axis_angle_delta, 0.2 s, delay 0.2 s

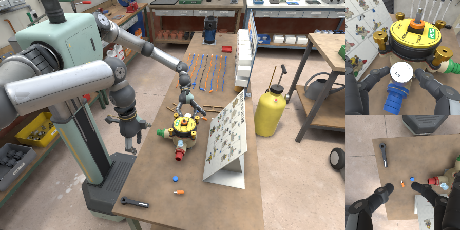R 452 -298 290, 1 0 -100, -1 100 0, 32, tips 0 -26 145, 23 98 133, 0 24 147, -23 103 129. L 581 103 112, 22 -85 -48, -97 -25 0, 45, tips 0 32 145, 23 -96 135, 0 -31 147, -23 -102 129. Base. Camera 724 -735 857, -20 73 -65, 97 23 -5

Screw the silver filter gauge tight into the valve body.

right position: 0.0 0.0 0.0; gripper: 3.2; thumb: 0.0 0.0 0.0; index: 0.0 0.5 -0.5; middle: 0.0 0.0 0.0; ring: 0.0 -0.1 0.0
left position: -0.3 -0.3 0.2; rotation: -0.03 0.03 1.00 29.2; gripper: 3.9; thumb: 0.0 -0.3 0.0; index: 0.0 -0.6 -0.6; middle: 0.0 0.6 -0.1; ring: 0.0 0.1 0.1
base: 0.0 0.0 0.0
